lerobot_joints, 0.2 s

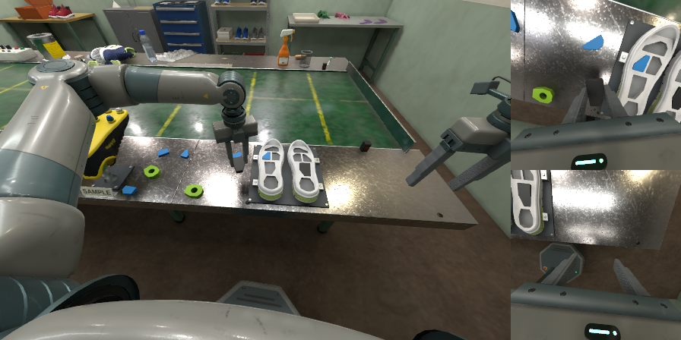R joints -45 109 58 126 -72 91 -129, 441 -393 207, 0 0 -100, 0 -100 0, 88. L joints 96 34 -96 112 -86 86 -75, 547 131 95, 0 1 -100, 45 -89 -1, 41. Torso joints 713. Base. Head 8 49. Camera 132 10 548, 64 9 -76, 14 -99 0
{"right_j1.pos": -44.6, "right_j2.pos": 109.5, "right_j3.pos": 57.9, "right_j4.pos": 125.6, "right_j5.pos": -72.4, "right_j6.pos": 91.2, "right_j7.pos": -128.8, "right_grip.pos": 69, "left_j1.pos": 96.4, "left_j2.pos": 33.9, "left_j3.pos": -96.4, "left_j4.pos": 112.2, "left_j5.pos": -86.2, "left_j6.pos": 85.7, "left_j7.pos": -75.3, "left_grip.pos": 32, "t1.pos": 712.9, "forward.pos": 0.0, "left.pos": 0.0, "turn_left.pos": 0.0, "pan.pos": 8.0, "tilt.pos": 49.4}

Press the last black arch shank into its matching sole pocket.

{"right_j1.pos": -44.5, "right_j2.pos": 109.4, "right_j3.pos": 58.0, "right_j4.pos": 125.6, "right_j5.pos": -72.2, "right_j6.pos": 91.3, "right_j7.pos": -128.8, "right_grip.pos": 69, "left_j1.pos": 96.1, "left_j2.pos": 23.5, "left_j3.pos": -95.4, "left_j4.pos": 103.5, "left_j5.pos": -85.2, "left_j6.pos": 85.7, "left_j7.pos": -85.1, "left_grip.pos": 23, "t1.pos": 712.2, "forward.pos": 0.0, "left.pos": -0.2, "turn_left.pos": 0.0, "pan.pos": 7.9, "tilt.pos": 49.4}
